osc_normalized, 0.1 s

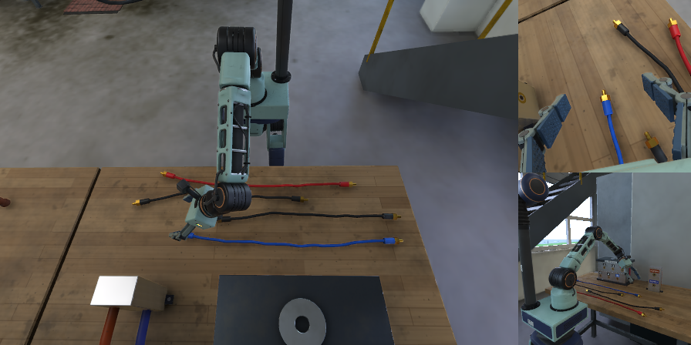R 591 -176 150, -12 -65 -75, -99 17 1, 107. Base. Camera 873 88 865, -53 -4 -85, -3 100 -3

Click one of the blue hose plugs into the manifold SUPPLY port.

[0.008, 0.001, -0.110, 0.000, 0.002, 0.004, -0.07, 0.000, 0.000, 0.000]
